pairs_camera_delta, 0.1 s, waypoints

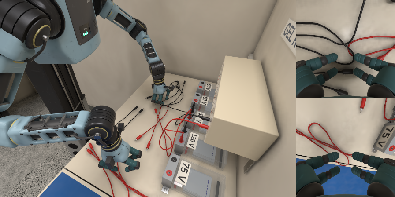R -82 232 501, 16 77 61, 98 -5 -19, 25, tips 19 -20 109, 19 20 109, -19 20 109, -19 -20 109. L 86 25 877, 19 83 53, -52 54 -66, 30, tips 19 23 109, 19 -23 109, -19 -25 109, -19 25 109. Base. Camera 580, -2 -78 -63

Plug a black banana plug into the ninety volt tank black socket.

R: position x=-1 y=+0 z=+0 rotation rx=+0.0 ry=-0.3 rz=-0.3 grip=+1 thumb thumb_x=+0 thumb_y=+0 thumb_z=+0 index index_x=+0 index_y=+0 index_z=+0 middle middle_x=+0 middle_y=+0 middle_z=+0 ring ring_x=+0 ring_y=+0 ring_z=+0 | L: position x=+0 y=-4 z=-3 rotation rx=-0.1 ry=+0.6 rz=+0.2 grip=+2 thumb thumb_x=+0 thumb_y=+1 thumb_z=+0 index index_x=+0 index_y=-1 index_z=+0 middle middle_x=+0 middle_y=-2 middle_z=+0 ring ring_x=+0 ring_y=+0 ring_z=+0 | base forward=+0 left=+0 turn_left=+0.0
